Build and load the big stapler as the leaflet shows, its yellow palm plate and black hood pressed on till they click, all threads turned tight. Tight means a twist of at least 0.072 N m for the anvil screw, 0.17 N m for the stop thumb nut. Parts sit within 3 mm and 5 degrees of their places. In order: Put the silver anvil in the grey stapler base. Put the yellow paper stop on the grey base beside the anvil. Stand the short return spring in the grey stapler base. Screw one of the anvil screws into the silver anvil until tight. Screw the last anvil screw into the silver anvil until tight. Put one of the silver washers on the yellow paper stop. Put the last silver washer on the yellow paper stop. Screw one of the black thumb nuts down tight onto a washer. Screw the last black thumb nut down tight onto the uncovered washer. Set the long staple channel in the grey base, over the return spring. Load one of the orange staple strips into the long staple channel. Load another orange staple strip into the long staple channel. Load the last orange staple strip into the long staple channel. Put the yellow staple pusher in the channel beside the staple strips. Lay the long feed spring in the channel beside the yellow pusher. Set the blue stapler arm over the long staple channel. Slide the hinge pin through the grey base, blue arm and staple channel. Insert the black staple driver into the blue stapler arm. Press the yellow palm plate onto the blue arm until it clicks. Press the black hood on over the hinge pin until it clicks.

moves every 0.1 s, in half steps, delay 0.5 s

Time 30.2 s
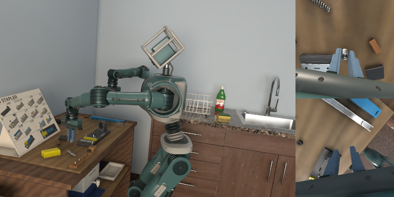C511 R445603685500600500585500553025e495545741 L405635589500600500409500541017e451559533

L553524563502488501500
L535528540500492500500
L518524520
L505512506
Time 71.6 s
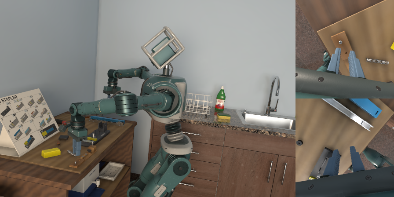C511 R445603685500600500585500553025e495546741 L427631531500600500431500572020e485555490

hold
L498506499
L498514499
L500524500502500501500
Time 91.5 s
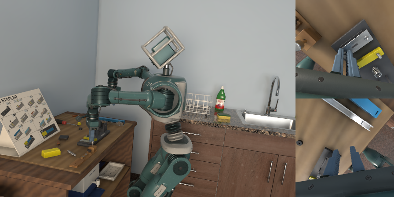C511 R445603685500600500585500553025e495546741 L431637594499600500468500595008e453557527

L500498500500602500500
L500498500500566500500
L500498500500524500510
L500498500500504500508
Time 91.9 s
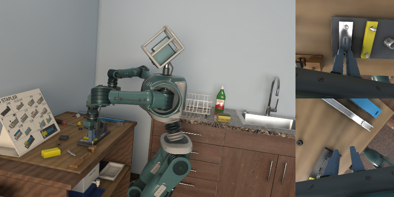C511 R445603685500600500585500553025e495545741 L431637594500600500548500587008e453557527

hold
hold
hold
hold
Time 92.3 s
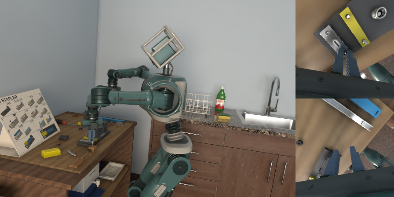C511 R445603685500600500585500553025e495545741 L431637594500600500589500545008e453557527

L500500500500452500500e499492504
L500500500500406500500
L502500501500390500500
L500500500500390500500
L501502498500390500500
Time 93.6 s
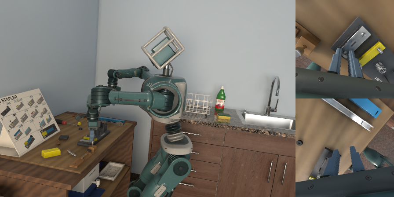C511 R445603685500600500585500553025e495546741 L431637594499600499463500593016e453557527

L500500500500388500500
L500500500500390500500e500496500
L500500500500390500500
L500500500500390500500
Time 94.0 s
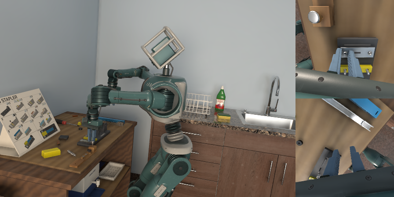C511 R445603685500600500585500553025e495546741 L431637594499600499406500534016e453557527

L500502500500390500500
L500500500500388500500
L500500500499390502500
L500500500499390502500e500496500
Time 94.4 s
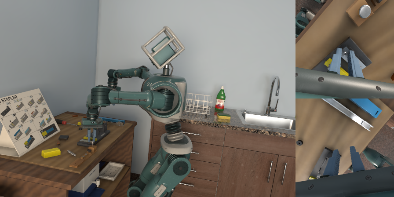C511 R445603685500600500585500553025e495546741 L431637594500600499412499453016e453557527

L500500500500390500500
L500498500500390500500
L500500500500390500500
L500500500500390500500e500498500
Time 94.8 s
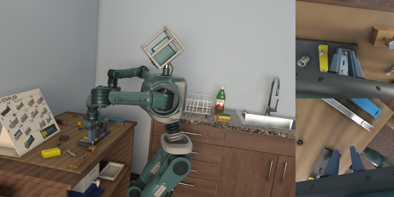C511 R445603685500600500585500553025e495546741 L431637594500600500476500403016e453558527

L500500500500390500500
L500500500500390500500
L500500500500398500484
L500500500500436500500
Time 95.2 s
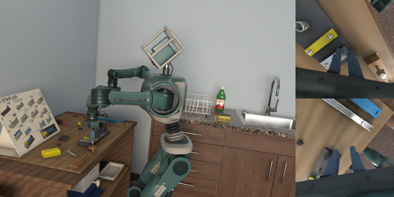C511 R445603685500600500585500553025e495546741 L431637594499600499556500417016e453558527

L500500500500476500500
hold
hold
hold
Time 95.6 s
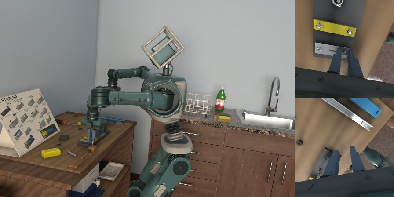C511 R445603685500600500585500553025e495545741 L431637594499600499599501485016e453558527

L500500500500548500500e500496500
L500500500500594500500
L500500500500608500500
L500500500500610500500e500498500
L500500500500610500500
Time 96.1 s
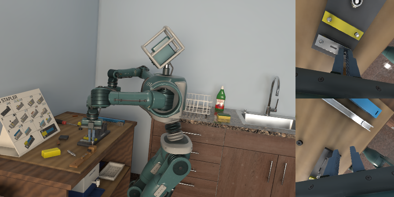C511 R445603685500600500585500553025e495545741 L431637594499600499600501504008e453558527

L500500500500610500500
L500500500500610500500
L501500498500610500500e499492504
L501500498500612500500
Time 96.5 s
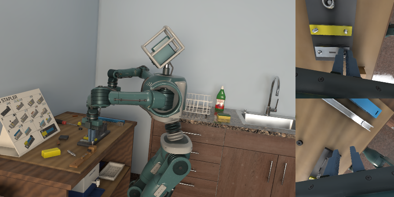C511 R445603685500600500585500553025e495545741 L431637594499600500587500451008e453558527

L501500498500612500500
L501500498500610500500
L501500498500610500500
L501500498500612500500e498496506
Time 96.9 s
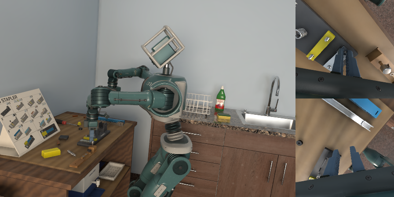C511 R445603685500600500585500553025e495545741 L431637594499600500522500403008e453558527

L501500498500610500500
L501500498500610500500
L501500498500610500500
L501500498500612500500
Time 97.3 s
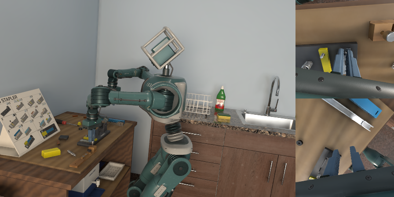C511 R445603685500600500585500553025e495546741 L431637594499600500442500418008e453557527

L501500498500610500500e498494506
L501500498499610502500
L500500500499610502500
L501500498498612499500
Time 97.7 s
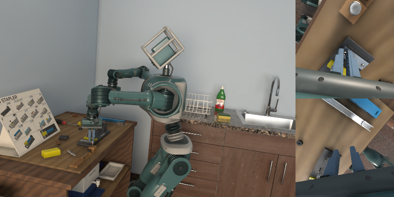C511 R445603685500600500585500553025e495546741 L431637594500600500401500488008e453557527

L500500500498612499500
L500500500500610500500
L500500500500610500500e500498500
L500500500500610500500
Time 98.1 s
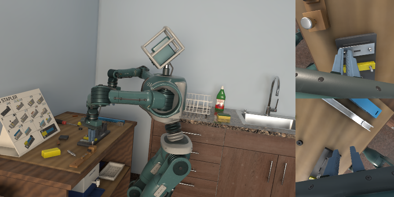C511 R445603685500600500585500553025e495546741 L431637594499600500424500566008e453556527

L500500500500610500500
L500500500500610500500
L500500500500604500500e500496500
L500500500500566500500
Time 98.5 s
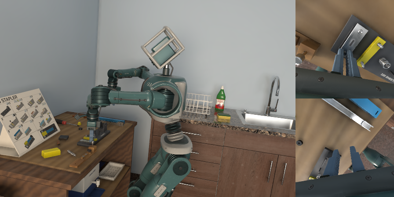C511 R445603685500600500585500553025e495546741 L431637594499600499498501600008e453557527

L500500500498522499510
L500500500498502499508
L500500500500500500500
hold
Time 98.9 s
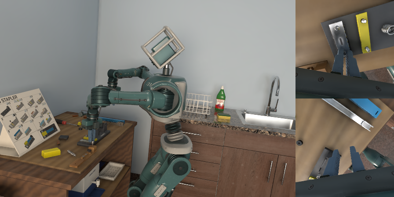C511 R445603685500600500585500553025e495546741 L431637594499600500573501568008e453557527

hold
hold
L500500500500450500500
L500500500500402500500
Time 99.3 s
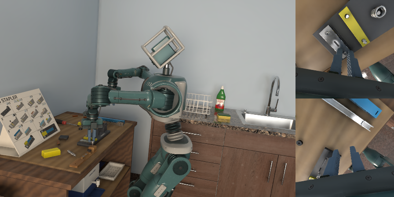C511 R445603685500600500585500553025e495545741 L431637594500600499590501545016e453557527

L500500500500386500500
L500500500500384500500e500496500
L500500500500384500500
L500498500500384500500
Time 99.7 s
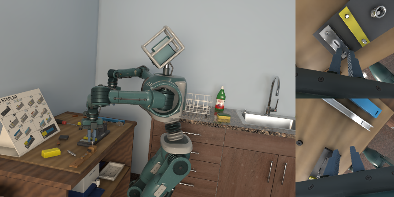C511 R445603685500600500585500553025e495545741 L431637594500600499588501548016e453557527

L500500500500384500500
L500500500500386500500e499496504
L500500500500386500500
L500498500500384500500
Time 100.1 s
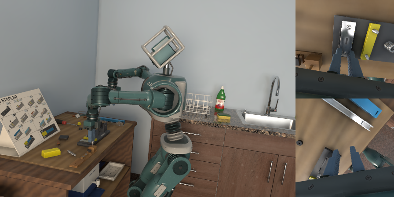C511 R445603685500600500585500553025e495545741 L431637594500600500520501598016e453557527

L500498500500384500500
L500500500500384500500
L500500500500384500500
L500502500500384500500
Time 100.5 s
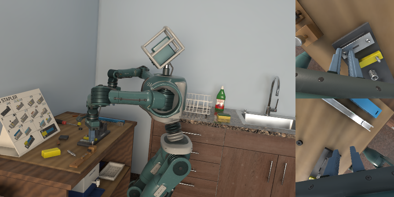C511 R445604685501600500585500553025e495546741 L431637594499600500438500579016e453557527

L500502500500384500500
L500500500500384500500e500494500
L500500500500386500500
L502500501500386500500
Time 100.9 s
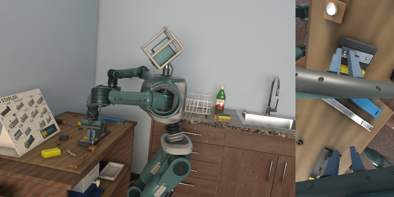C511 R445603685500600500585500553025e495546741 L431637594499600500400499503016e453557527

L502500501498384499500
L500500500498384499500
L500500500500384500500
L498500499499384502500
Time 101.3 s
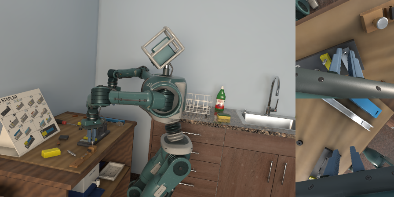C511 R445603685500600500585500553025e495546741 L431637594499600500434499425016e453557527

L500500500500386500500e500496500
L500500500500392500484
L500500500500432500500
L500500500
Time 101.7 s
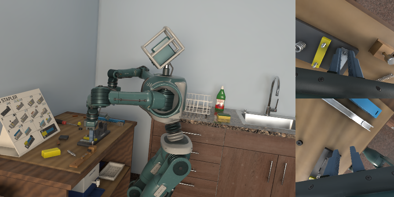C511 R445603685500600500585500553025e495546741 L431637594500600499515499401016e453558527

hold
hold
hold
L500500500500548500500
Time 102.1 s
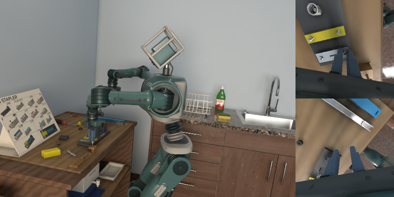C511 R445603685500600500585500553025e495545741 L431637594499600500582500442009e453557527

L500500500500596500500
L500500500500614500500
L500500500500614500500e500496500
L500500500500614500500
L500500500500616500500
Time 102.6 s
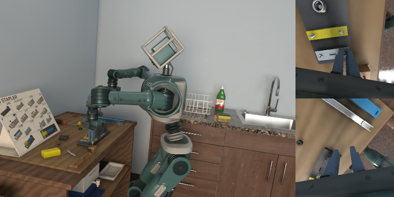C511 R445603685500600500585500553025e495546741 L431637594500600500581500442008e453558527

L500500500500616500500
L500500500500614500500e500496500
L500500500500614500500
L500500500500616500500
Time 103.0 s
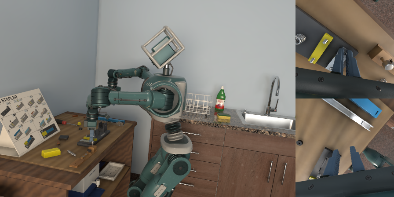C511 R445603685500600500585500553025e495545741 L431637594500600500510500400008e453558527

L500500500500616500500
L500500500500616500500e501492498
L502500501500616500500
L502500501500616500500
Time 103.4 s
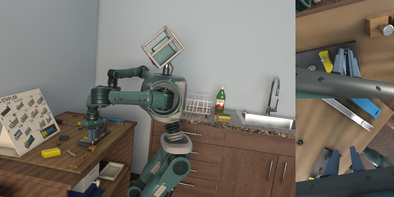C511 R445603685500600500585500553025e495545741 L431637594500600499430499428008e453557527

L502500501501614498500
L502500501501614498500
L502500501501616498500e500494500
L502500501500616500500
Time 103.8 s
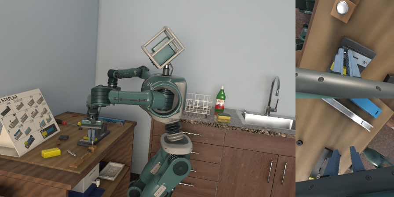C511 R445604685501600500585500553025e495546741 L431637594499600499400499508008e453557527

L502500501500614500500
L503500500500616500500
L503500500500616500500
L503500500498614499500
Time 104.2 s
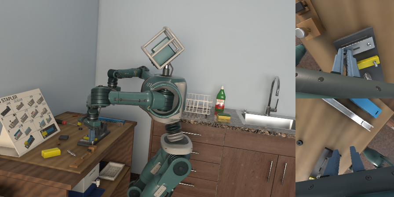C511 R445603685500600500585500553025e495546741 L431637594499600499442500581008e453557527

L500500500498616499500e498492506
L500500500501608498500
L500500500500568500500
L500500500500524500510
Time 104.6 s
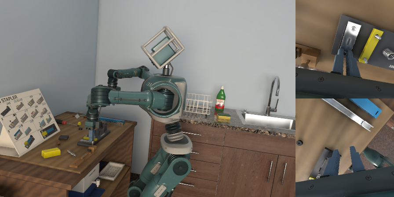C511 R445604685501600500585500553025e495546741 L431637594499600500525501597008e453557527

L500500500500504500508
L500500500500500500500
hold
hold
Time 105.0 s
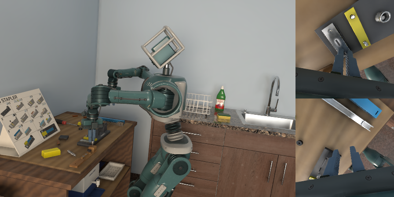C511 R445603685500600500585500553025e495545741 L431637594500600500587500550008e453556527

hold
L500500500500456500500
L500498500500412500500
L500498500500398500500
L500500500500404500484
L500502500500440500500
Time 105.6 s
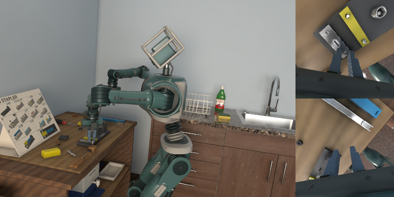C511 R445603685500600500585500553025e495545741 L431637594500600499589501546016e453556527

L500500500500480500500
hold
hold
hold
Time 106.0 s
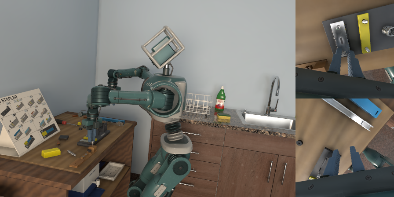C511 R445603685500600500585500553025e495545741 L431637594500600499554501584016e453557527

L500500500500544500500
L500500500500588500500e500496500
L499500502500602500500
L499500502500596500500
L500500500500562500500
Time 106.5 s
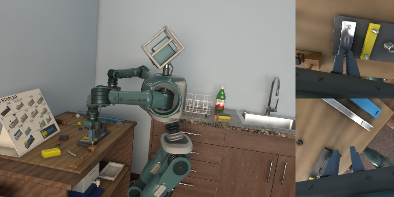C511 R445603685500600500585500553025e495545741 L431637594500600499530501595008e453557527

L500500500500522500510
L500500500500504500508
hold
hold
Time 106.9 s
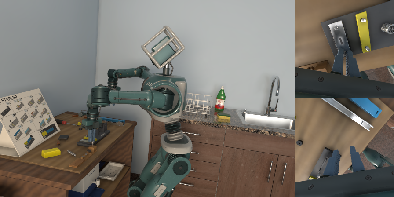C511 R445603685500600500585500553025e495545741 L431637594500600499573501568008e453557527

hold
hold
L501492498500496500500
L502482494500488500500
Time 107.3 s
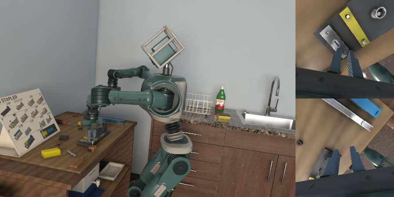C511 R445603685500600500585500553025e495545741 L431637594500600499589501546017e453557527

L502472484500470500500
L500466473500452500503e513474475
L503464462500434500500
L503468458500422500500
L503470455500418500500
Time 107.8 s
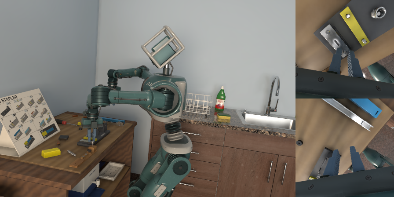C511 R445603685500600500585500553025e495545741 L431636594500600499588501548016e453557527

L501472454501418498500
L504478454500416497500
L504486454498416499503e526488464
L501498454500416500500e525488469
